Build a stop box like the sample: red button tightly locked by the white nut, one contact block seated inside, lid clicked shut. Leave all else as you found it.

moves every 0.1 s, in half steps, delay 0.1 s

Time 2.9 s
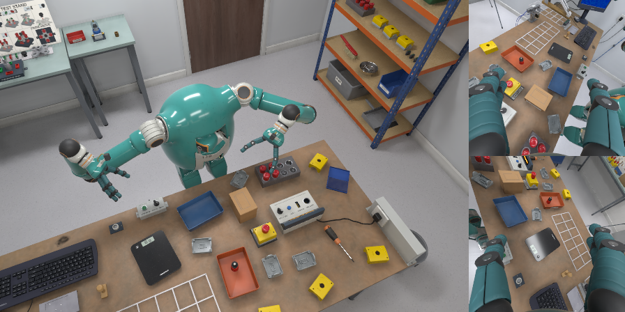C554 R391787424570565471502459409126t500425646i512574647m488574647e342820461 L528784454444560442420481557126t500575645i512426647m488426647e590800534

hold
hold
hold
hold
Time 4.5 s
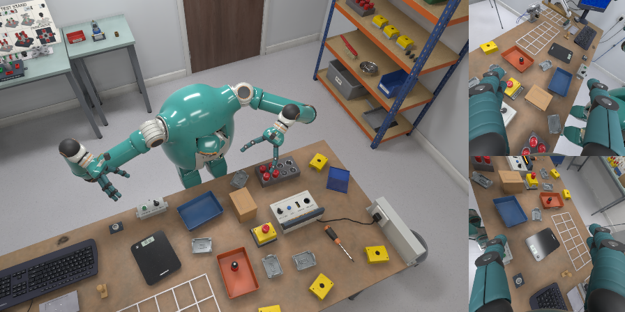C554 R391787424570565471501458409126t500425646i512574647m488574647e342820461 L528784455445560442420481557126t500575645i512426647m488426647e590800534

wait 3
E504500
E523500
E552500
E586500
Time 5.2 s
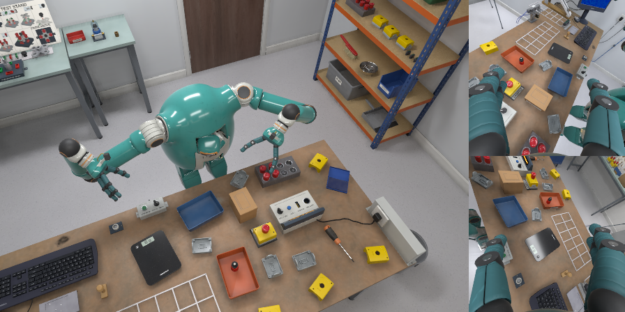C554 R391787424570565471501458409126t500425646i512574647m488574647e342820461 L528784455445560442420481557126t500575645i512426647m488426647e590800534

E615500
E635500
E643500
E639500
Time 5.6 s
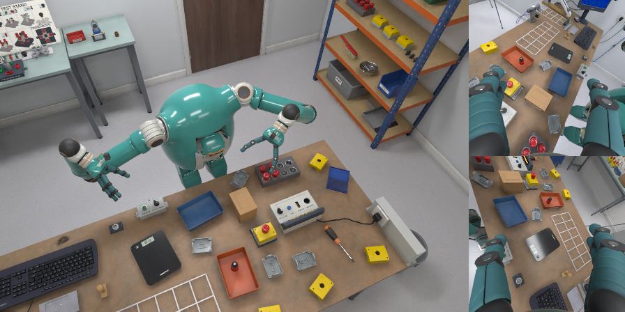C554 R391787424570565471501458409126t500425646i512574647m488574647e342820461 L528784455445560442420481557126t500575645i512426647m488426647e590800534

E623500
E595500
E560500
hold
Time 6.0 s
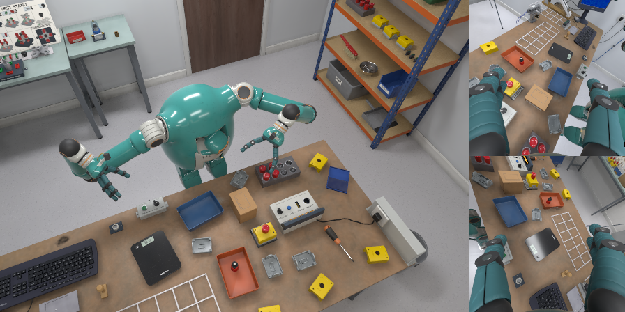C554 R391787424570565471501458409126t500425646i512574647m488574647e342820461 L528784455445560442420481557126t500575645i512426647m488426647e590800534

hold
hold
hold
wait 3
B497502499
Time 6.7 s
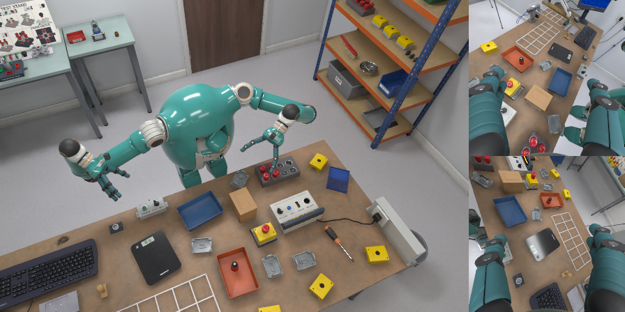C554 R391787424570565471501458409126t500425646i512574647m488574647e342820461 L528784455445560442420481557126t500575645i512426647m488426647e590800534

B492506498
B485511496
B477516493
B470521491
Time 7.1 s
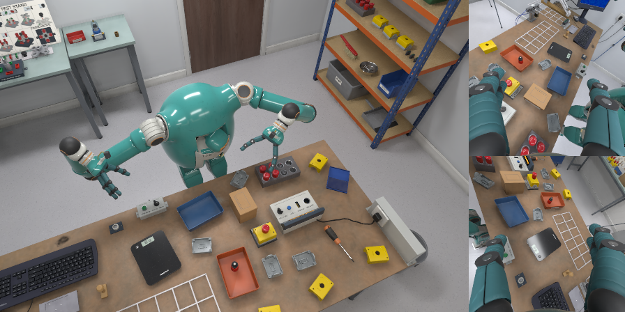C554 R391787428570565471501459409126t500425646i512574647m488574647e341820466 L528784457444560443420481557126t500575645i512426647m488426647e591800537

B465526490
B461529489
B456532487
B453534486
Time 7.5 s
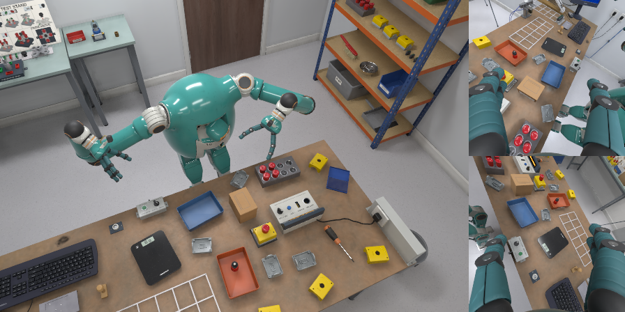C554 R388787448569565469498458409126t500425646i512574647m488574647e340820487 L526784474442560444422481560126t500575645i512426647m488426647e592800551

B451536485
B449537485
B448538485
B449537485
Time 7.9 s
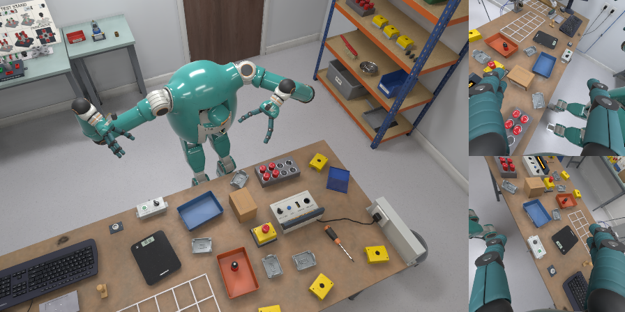C554 R386787478568565466494458409126t500425646i512574647m488574647e340820519 L525784497440560447425481563126t500575645i512426647m488426647e594800571

B450536485
B453534486
B457532488
B461529489
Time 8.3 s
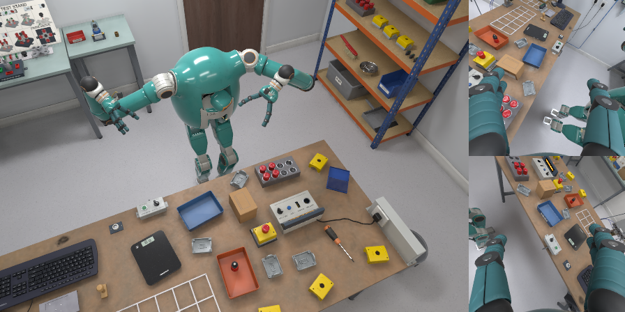C554 R385787508566565463490458410126t500425646i512574647m488574647e341820551 L525784522438560449428481566126t500575645i512426647m488426647e597800592

B466525490
B471520491
B478516493
B484511496
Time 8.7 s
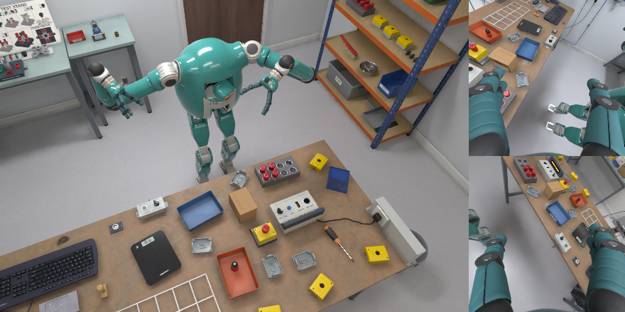C554 R386787530565565460487458410126t500425646i512574647m488574647e342820574 L526784539436560451430481569126t500575645i512426647m488426647e600800607

B492506498
hold
hold
hold
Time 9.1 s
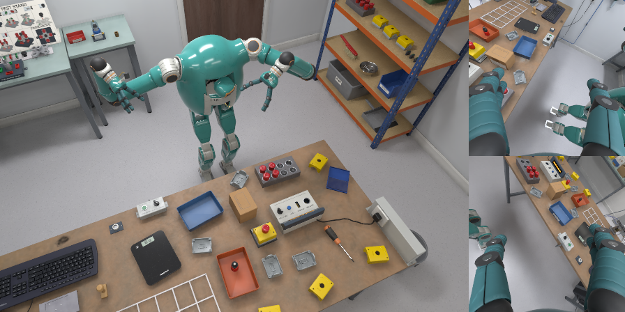C554 R386787536565565460486458410126t500425646i512574647m488574647e343820580 L526784543436560452430481569126t500575645i512426647m488426647e601800611

hold
hold
hold
hold
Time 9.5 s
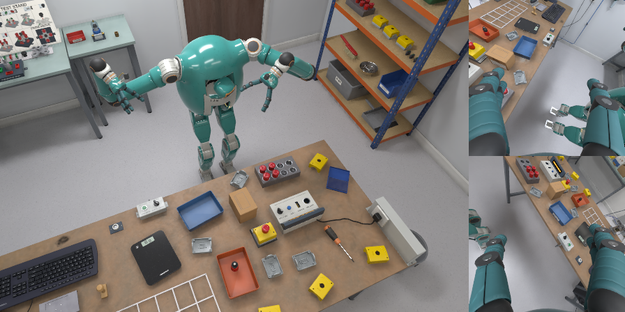C554 R386787535565565460487458410126t500425646i512574647m488574647e343820580 L526784543436560452430481569126t500575645i512426647m488426647e601800611

R511508492503504498500t500503500i500497500m500497500e495500516 L505512496502498499500t500497500i500504500m500504500
R521516484508508494500t500512500i500489500m500489500e490498530 L510522493500496497500t500488500i500512500m500512500
R524520482510510493500i500488500m500488500e490494533 L514528492500494497500t500488500i500512500m500512500
R527522479510512493500t500508500i500496500m500496500e494500525 L514530489502494496500t500490500i500511500m500511500
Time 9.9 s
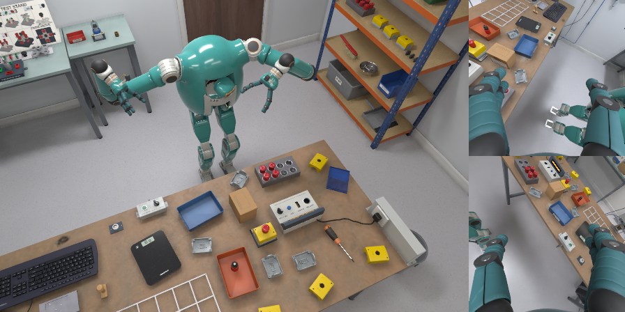C554 R388789533565565460483461409124t500429646i512570647m488570647e342819583 L527786542437560451429481568123t500571646i512431647m488431647e601801612

R533528475513514490500t500508502i500494501m500494501e500506513 L516534488501492494500t500493500i500511500m500511500
R540534470517516489500t500498500i500498500m500498500e502512503 L519544485501490494500t500494500i500511500m500511500
R543534467517518489500t500499499 L521546484501490494500t500494500i500511500m500511500
R545534466516518491500t500500498i500499499m500499499 L522548483502490493500t500494500i500511500m500511500
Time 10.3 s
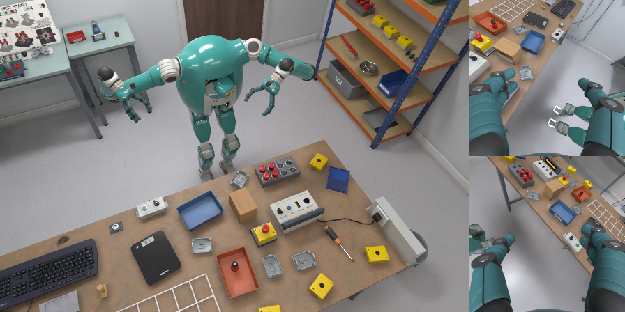C554 R395795528565565460472472408105t500439647i512561648m488561648e341820586 L531794539442563448425483564097t500559646i512445647m488445647e602804615

R543534467514518489500t500515501i500489501m500489501 L524548485502490493500t500493500i500511500m500511500
R543534467514518489500t500502500i500500499m500500499 L522550483501488494500t500492500i500511500m500511500
R543534467516516491500t500498500 L522550483501488494500t500491500i500512500m500512500
R545534466514516492500 L522548483502490493500t500491500i500512500m500512500
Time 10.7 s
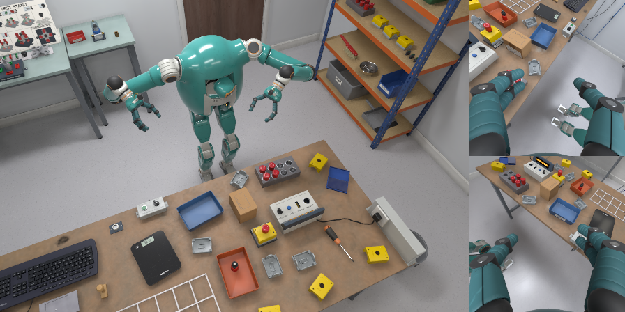C554 R405802521564565459458485411093t500445647i512555648m488555648e342821585 L536805536450566445419486557076t500551646i512458647m488458647e602808618

R546532468514516492500 L522548483504490495500t500491500i500505500m500505500
R546532468512516493500i500501500m500501500 L521550484504488495500t500491500i500505500m500505500
R545532466514514495500 L522550486502488493500t500489500
R545532466512514496500 L522548483501490494500t500497499i500505499m500505499
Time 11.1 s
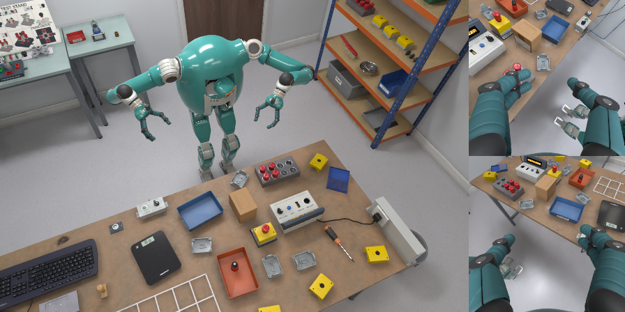C554 R415810513563566459447498415104t500439646i512560646m488560646e342819582 L541816532457570443414488550056t500541646i512467647m488467647e602811620

R546532468510514497500 L522550483501490494500t500484497i500514497m500514497
R546530468509512498500 L522550483502490493500t500496499i500502499m500502499
R546528468507512500500 L522548483502488493500t500485497i500508498m500508498
R546528468506512501500 L522548483501488494500t500503501i500493501m500493501
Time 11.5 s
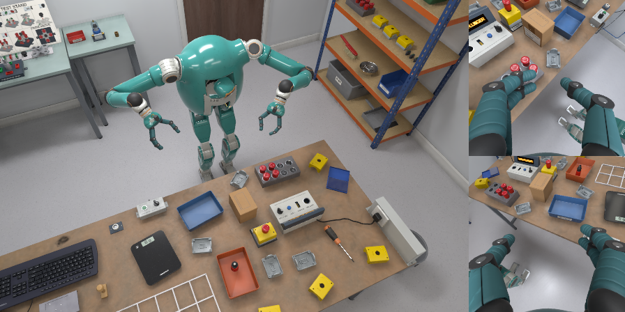C554 R425817506560568458439506421104t500439646i512560646m488560646e343814575 L546827528465572441410492543035t500528644i512477645m488477645e602815622

R549528468504510502500 L522550483501490494500
R549528468501508504500 L522550483502490493500
R550526467498506507500 L519550483502490493500
R550524467496506511500 L518548481501490494500
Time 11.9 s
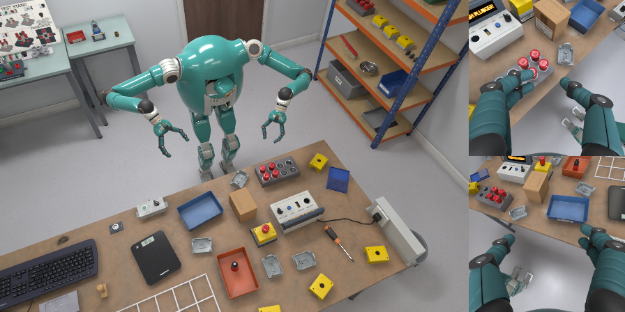C554 R435823499556571456433507426104t500439646i512560646m488560646e345805566 L551838524473575439407496536042t500530645i512471646m488471646e601818622

R550522467494504512500e534458442 L517548482501492494500
R549520468492504513500 L514546482501492494500
R544518472488502514500 L507542480500494497500
R541518474488500514500 L503538480
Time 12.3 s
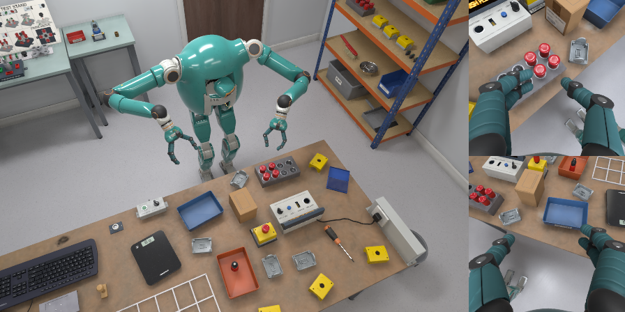C554 R446828491548573452430498428104t500439646i512560646m488560646e352797553 L555848520480576438404499530044t500531645i512470646m488470646e599822621

R539514478488500514500 L498532481502498499500
R537512479486500515500 L498530481
R531512481488498514500 L498524484499498498500
R525508486490498510500 L499520488
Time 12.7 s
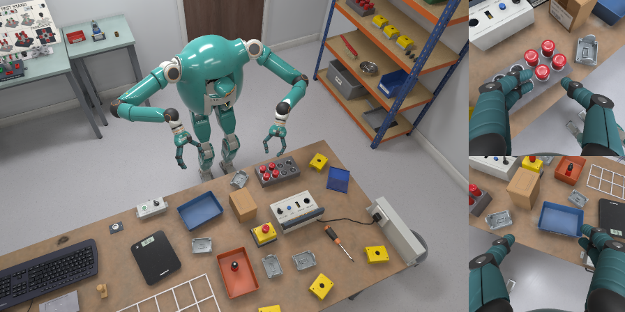C554 R455831486539573445432483429104t500439646i512560646m488560646e362803542 L555856516482577439404499528044t500531645i512470646m488470646e596826618

R520506490492500509500 L496516491
R516506491493500508500 L496516491
R510504493 L498510494
R503500498498500501500
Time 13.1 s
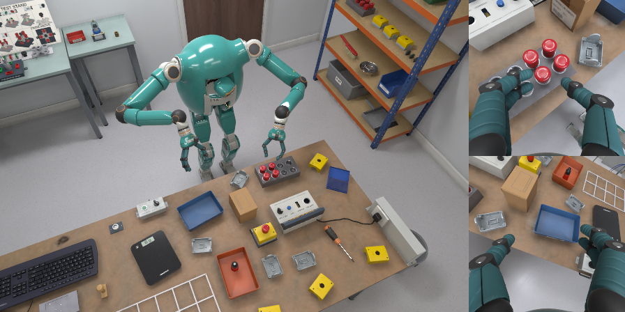C554 R460833483535572440434474430104t500439646i512560646m488560646e369807538 L555860514483577438404500527044t500531645i512470646m488470646e594828617

L500500500
hold
hold
hold
hold
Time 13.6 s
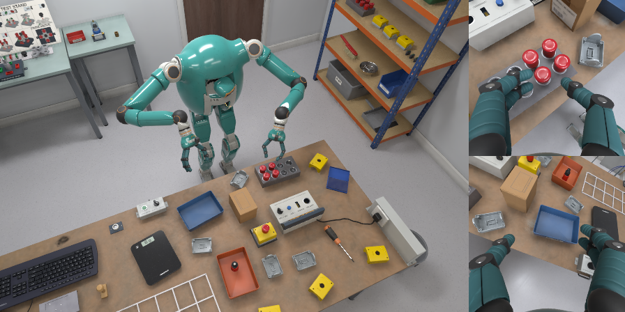C554 R460832483534572440434473430104t500439646i512560646m488560646e369807537 L555860513483577438404500527044t500531645i512470646m488470646e594828617

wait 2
L504516495
L506532488
L504542482
L501540479498502501500
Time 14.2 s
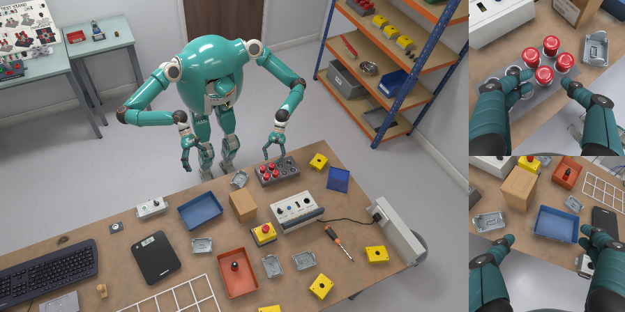C554 R460833483534572440434473430104t500439646i512560646m488560646e369807537 L555865512483577438404500527044t500531645i512470646m488470646e593829617

L498534481e486522491
L498522487500500500500
L498512491
hold
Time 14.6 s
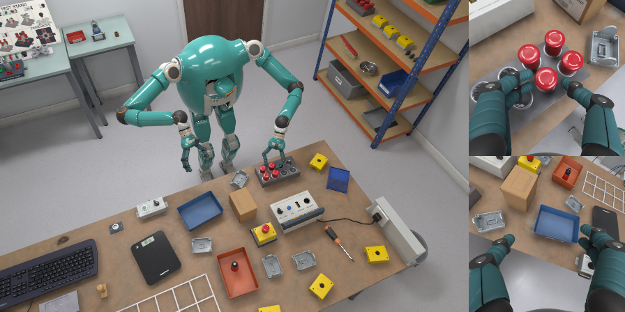C554 R460833483534572440434473430104t500439646i512560646m488560646e369807537 L555871508482577438404500528044t500531645i512470646m488470646e590833615

L499502498
hold
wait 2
Lt500492500i500508500m500508500
Lt500488500i500511500m500511500
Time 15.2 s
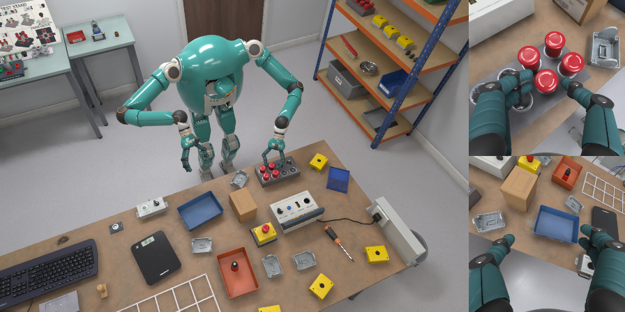C554 R460832483534572440434473430104t500439646i512560646m488560646e369807537 L555872508482577438404500528044t500531645i512470646m488470646e590833614

Lt500488500i500511500m500511500
Lt500498500i500501500m500501500
Lt500494498i500504499m500503499
Lt500488495i500508497m500507497
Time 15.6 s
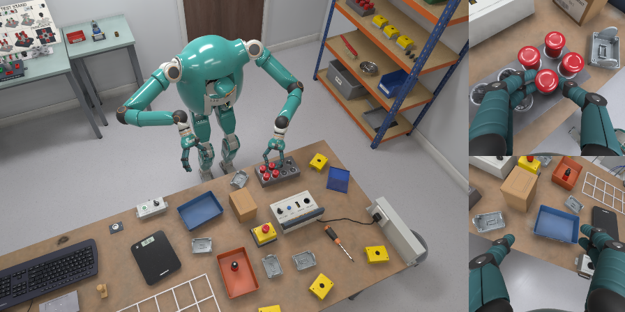C554 R460832483534572440434473430104t500439646i512560646m488560646e369807537 L555872508482577438404500528030t500524646i512476647m488477647e590833614

Lt500486494i500511496m500510497
Lt500485495i500514496m500512497
hold
hold
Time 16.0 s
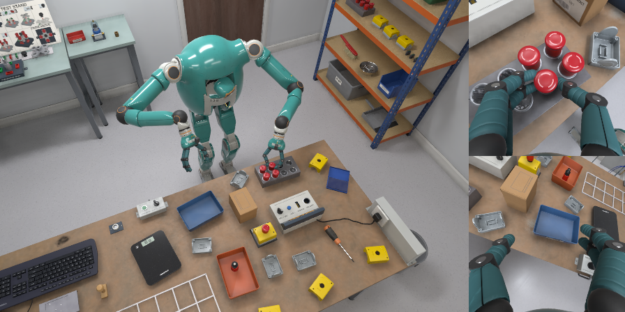C554 R460833483534572440434473430104t500439646i512560646m488560646e369807537 L555872508482577438404500528027t500521645i512477646m488478646e590833614

L500480500
L500454500
L502424499
L505406504500498500500
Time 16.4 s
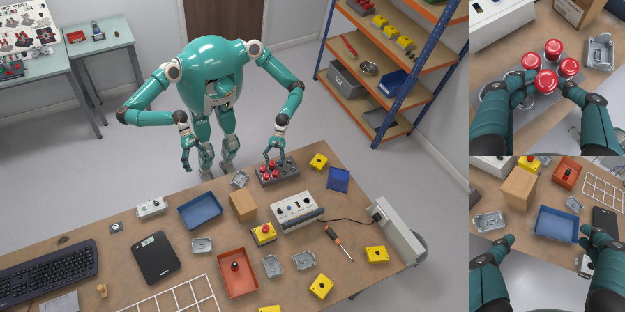C554 R460832483534572440434473430104t500439646i512560646m488560646e369807537 L555865508482577438404500528027t500522645i512477646m488479646e591831614

L519400518500490500500
L536410538498482501500
L558432559497470500500
L575454576496460501500
